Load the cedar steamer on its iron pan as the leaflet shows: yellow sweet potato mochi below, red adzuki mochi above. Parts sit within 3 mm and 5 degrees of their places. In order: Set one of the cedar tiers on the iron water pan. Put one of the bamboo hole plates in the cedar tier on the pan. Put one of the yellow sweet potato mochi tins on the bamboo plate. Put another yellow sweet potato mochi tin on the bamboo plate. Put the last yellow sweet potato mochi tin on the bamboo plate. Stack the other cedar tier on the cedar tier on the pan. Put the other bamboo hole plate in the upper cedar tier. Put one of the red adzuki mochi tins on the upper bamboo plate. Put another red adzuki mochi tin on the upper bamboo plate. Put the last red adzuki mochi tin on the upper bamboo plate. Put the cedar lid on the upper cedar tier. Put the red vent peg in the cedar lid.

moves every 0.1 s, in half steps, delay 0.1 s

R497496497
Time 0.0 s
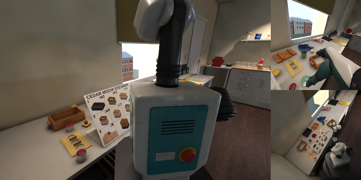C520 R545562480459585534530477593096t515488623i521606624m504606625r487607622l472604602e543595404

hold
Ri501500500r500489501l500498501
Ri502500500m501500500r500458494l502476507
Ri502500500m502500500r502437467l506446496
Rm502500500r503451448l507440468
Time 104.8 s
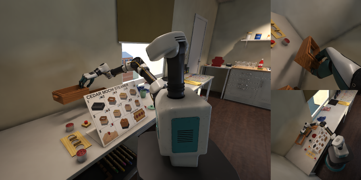C520 R401576481451586488448460425028t515527625i521568628m503571629r490541566l479539559e508532476

B491464470
B489461468
B489459466
B490461468
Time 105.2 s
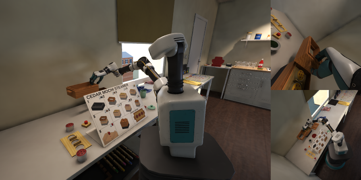C520 R416577507450586492442460429028t515527625i521568628m503571629r490541566l479539559e521532493

B491466471
B493473477
B495483485
hold
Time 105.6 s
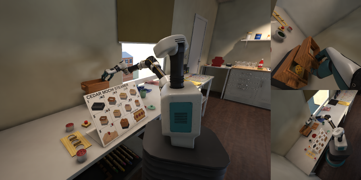C520 R433577531449586496436459435028t515527625i521568628m503571629r490541566l479539559e537532508

hold
hold
hold
hold
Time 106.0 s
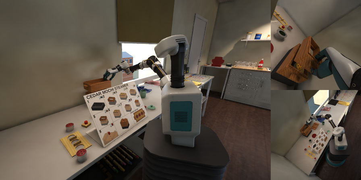C520 R435576533450586497436460435028t515527625i521568628m503571629r490541566l479539559e539532510

R507498504
hold
hold
hold
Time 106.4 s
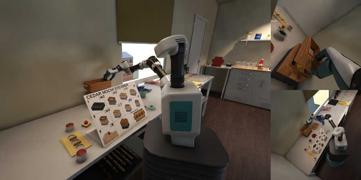C520 R435577534450586497435460435028t515527625i521568628m503571629r490541566l479539559e539532510

R504508500
R508520506498500499500
R508520506
hold
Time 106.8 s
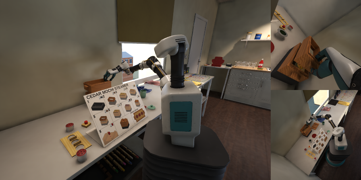C520 R435579534450586496435460435028t515527625i521568628m503571629r490541566l479539559e539533510

hold
hold
hold
hold
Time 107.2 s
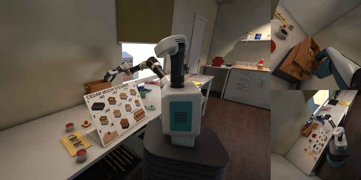C520 R436580535450587496435460435028t515527625i521568628m503571629r490541566l479539559e538534511

R504496497
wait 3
R508504502496500505500
R513514506492500507500
R513520506492502507500
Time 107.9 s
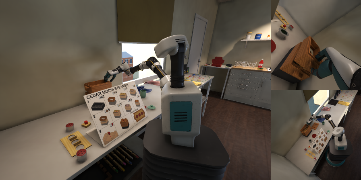C520 R436580535450586496435459435028t515527625i521568628m503571629r490541566l479539559e539534511

R508518502493500505500
R504510497496500503500
R503506495
R501500494
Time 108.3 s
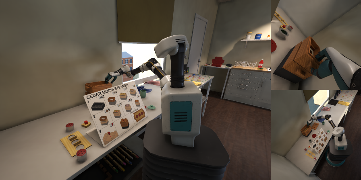C520 R437585536447584492437454437028t515527625i521568628m503571629r490541566l479539559e539537512

R499500493
R499498493
R499496493501500498500
R499494493504500497500
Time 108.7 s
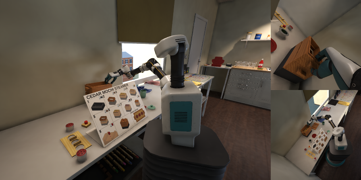C520 R437586536447585492437455437028t515527625i521568628m503571629r490541566l479539559e539537512

R499494493506500496500
R500496491506500496500
R500496491504500495500
R501496494
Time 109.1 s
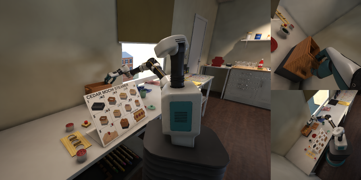C520 R436586535450586495435458436028t515527625i521568628m503571629r490541566l479539559e539536512

hold
hold
R502498496500500500500t500502500i500494499m500495499
Rt500501500i500498500m500498500
Rt500499500i500501500m500501500
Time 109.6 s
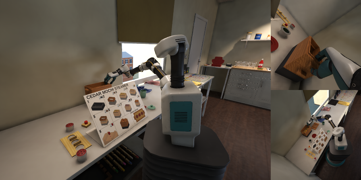C520 R436586535451587496435460436029t515526625i521568628m503571629r490541566l479539559e538535511

Rt500498500i499504500m500504500
Rt500496499i499505499m499506499
Rt501486499i500514498m501512497
Rt501490499i502510498m502507497
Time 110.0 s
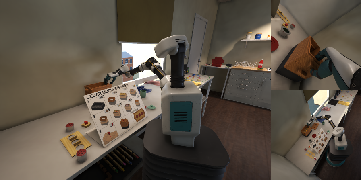C520 R436586535451587496435460436035t514523625i521572627m503575629r490541566l479539559e538535511

Rt501495500i502505499m503502498
Ri502499500m502498499
Rt500501500i501498500
R504492497m501499499
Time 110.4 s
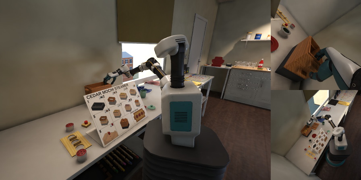C520 R436586535451587496435460436051t515514625i523580626m506580626r490541566l479539559e538535511

R504474497
R504452497502500501500
R503428495506494501500
R505420494508488502500
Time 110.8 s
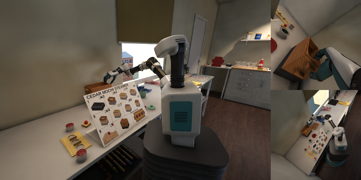C520 R436581535451587496435460435050t515515624i523579626m506579625r490541566l479539559e539534511

R507436490514478503500
R510460489519472503500
R510482489521470503500
R509490491519474503500
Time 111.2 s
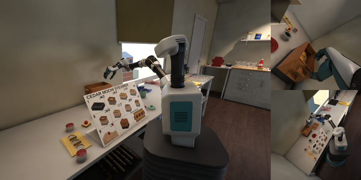C520 R437571534450587498446467423050t515515624i523579626m506579625r490541566l479539559e536531509

R508496493513484502500
hold
R504496495500498500500
hold
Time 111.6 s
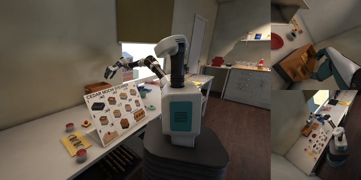C520 R438570533449586499454472416050t515515624i523579626m506579625r490541566l479539559e534531508

hold
hold
B500500503
B499501511
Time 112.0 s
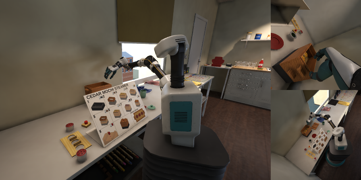C520 R438570533449586498454471416050t515515624i523579626m506579625r490541566l479539559e534531508

R502496496 B498502524
B497503537
B496504549
B495505558
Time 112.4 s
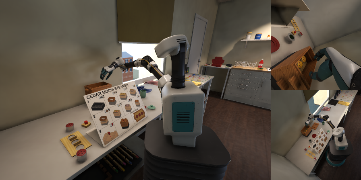C520 R428570522450586494460471413050t515515624i523579626m506579625r490541566l479539559e527531505

B495505567
B494505574
B493506580
B493506582
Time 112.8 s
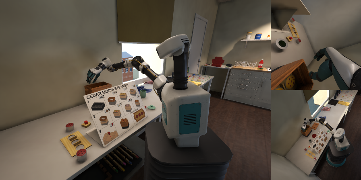C520 R406570492452586485478471407050t515515624i523579626m506579625r490541566l479539559e508531495

B494506581
B494506578
B494506575
B494505569
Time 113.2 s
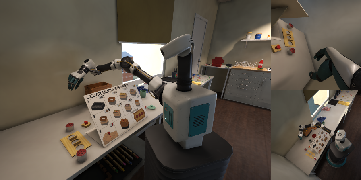C520 R389570451456586474500471404050t515515624i523579626m506579625r490541566l479539559e488531478

B495505560
B496504551
B497503539
B498502527
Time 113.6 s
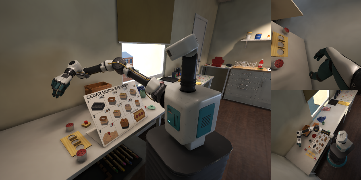C520 R384570420461586468516472405050t515515624i523579626m506579625r490541566l479539559e475531461

B499501513
hold
hold
hold
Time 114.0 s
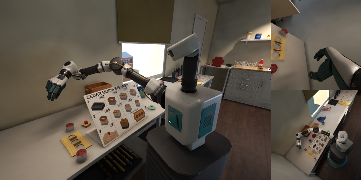C520 R383570413462586466519471406050t515515624i523579626m506579625r490541566l479539559e472531456

hold
hold
R518510490502494504500
R531528480504488509500
R547548469504480514500
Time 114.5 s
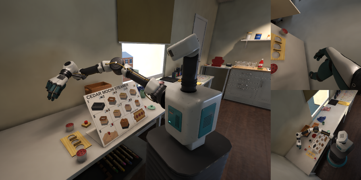C520 R383571413462586466520472406050t515515624i523579626m506579625r490541566l479539559e472531457

R558560462505474517500
R566570456506470519500
R569574453505470522500
R572576451506468524500
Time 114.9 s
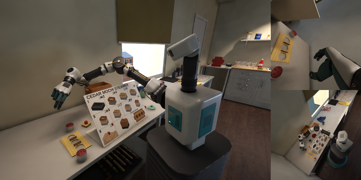C520 R392582407459583463537478410050t515515624i523579626m506579625r490541566l479539559e476531462

R571576452506468524500
R569576453508468523500
R571576452507468521500
R565574454506470519500
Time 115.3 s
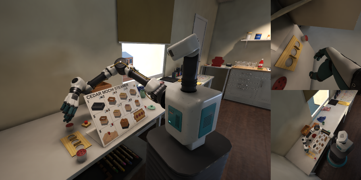C520 R405597397455578457557489419050t515515624i523579626m506579625r490541566l479539559e478533466

R559572459505472517500
R544566470506480513500
R526554484503488507500
R511532495
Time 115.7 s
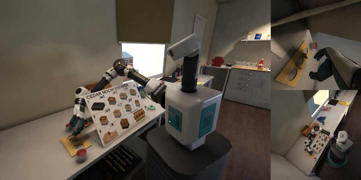C520 R416611389454575452571499430050t515515624i523579626m506579625r490541566l479539559e476535465

hold
hold
R504496498
hold
Rt500499500i500501500m500499500
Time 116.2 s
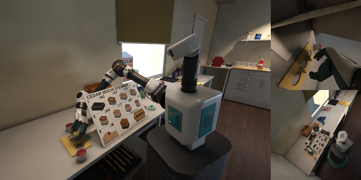C520 R417616389454574451573500431050t515515624i523579626m506579625r490541566l479539559e475536464

Rt500494501i499508501m499490497
Rt500484501i496517501m499471479
Rt500478499i494522498m500467459
Rt500481498i494517497m500480461
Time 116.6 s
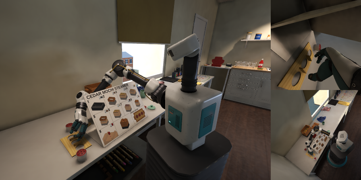C520 R417616389454575452573500431057t515503626i521593627m506557611r490541566l479539559e475536464

Rt500488498m500493474
Ri498503499m501498491
Rm501499494
hold
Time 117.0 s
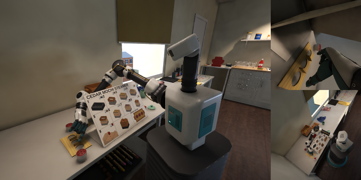C520 R417616389454575452573500431072t515488623i516606624m506543577r490541566l479539559e475536464

Rt500510502i499489502
R502500499
Rt500508501
R502502499t500504500i500497500
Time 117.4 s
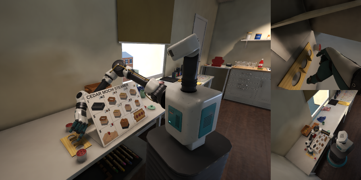C520 R417616389454575452573500431058t515496625i515595626m507543574r490541566l479539559e475536464

Rt499503500
R504502500t500503500i501497500
R504502500t500514501i501486501m500500498r500500498l500500498
Rt500504500i500497500m499500500r500499500l501500500
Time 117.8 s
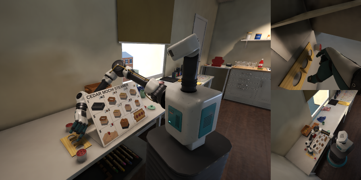C520 R417617389454575452573500431052t515501625i515592626m507543574r490541566l479539559e475536464

R502504499t500497499i500504499r500500501l500500501
R502512499t500493499m500500501
R502520499
R502524499
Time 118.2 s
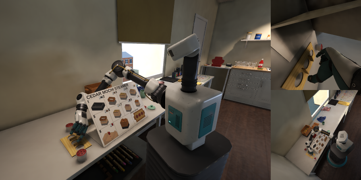C520 R417619389454575452573500431051t515501624i515592625m506543574r490540566l478539560e474537464

R502524499
R502520499
R504512500
R504504498
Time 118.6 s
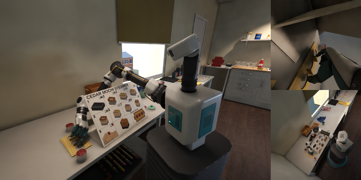C520 R416624389454575452573500431052t515501624i515593625m506543574r490540566l478539560e472538462

hold
hold
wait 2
R503496501t500505500i500494500
hold
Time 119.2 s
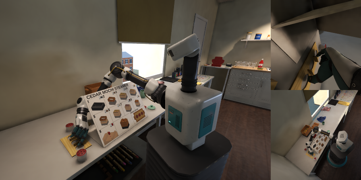C520 R417624389454575452573500431052t515501624i515592625m506543574r490540566l478539560e472538461

Rt500505500i500494500
Rt500505500i500494500
Rt500505500i500494500
Rt500504500i500494500
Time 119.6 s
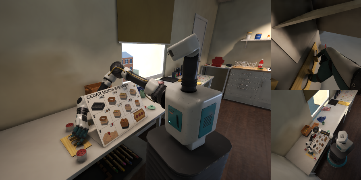C520 R417624389454575452573500431041t515507624i515584625m506543574r490540566l478539560e472539462

Rt500504500i500495500
Rt500501500i500498500
Rt500506500i500494500m500500499r500500498l501500498
Rt501511499i501489499m500500497r500500497
Rt501513499i501488499l501500497
Rt501514499i501487499m500500497r500500497
